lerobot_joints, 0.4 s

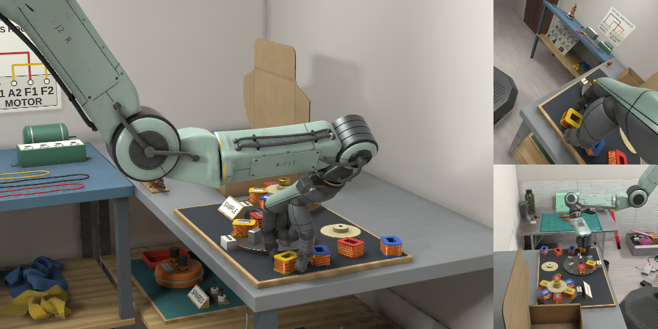R joints 25 25 68 35 -106 -108, 560 -107 35, 0 0 -100, 2 100 0, 27, tips 19 24 148, 19 89 150, 8 52 90, -13 49 80. Torso joints 724. Camera -393 -1033 550, 66 71 -25, 73 -68 0
{"j1.pos": 24.9, "j2.pos": 25.0, "j3.pos": 67.7, "j4.pos": 35.1, "j5.pos": -106.5, "j6.pos": -107.6, "grip.pos": 24, "thumb_x.pos": 19.3, "thumb_y.pos": 24.2, "thumb_z.pos": 148.4, "index_x.pos": 19.4, "index_y.pos": 89.2, "index_z.pos": 149.7, "middle_x.pos": 7.7, "middle_y.pos": 52.3, "middle_z.pos": 89.5, "ring_x.pos": -13.3, "ring_y.pos": 48.5, "ring_z.pos": 79.5, "t1.pos": 723.6}

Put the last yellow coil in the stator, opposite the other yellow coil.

{"j1.pos": 25.0, "j2.pos": 25.0, "j3.pos": 66.8, "j4.pos": 34.9, "j5.pos": -105.7, "j6.pos": -108.3, "grip.pos": 14, "thumb_x.pos": 20.4, "thumb_y.pos": 34.3, "thumb_z.pos": 147.5, "index_x.pos": 20.7, "index_y.pos": 78.1, "index_z.pos": 148.9, "middle_x.pos": 7.8, "middle_y.pos": 52.3, "middle_z.pos": 88.5, "ring_x.pos": -13.3, "ring_y.pos": 48.5, "ring_z.pos": 78.5, "t1.pos": 723.6}
